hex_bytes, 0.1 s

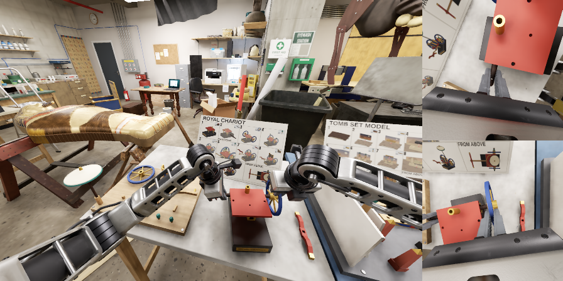R 220 368 317, 2 90 43, 100 -1 -4, 7. L 44 416 348, 35 92 19, -3 22 -98, 11. Base. Camera 489, 0 49 87, 100 0 0

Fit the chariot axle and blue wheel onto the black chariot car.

8007E3800800800800FFF800800800800800800FEE800800800
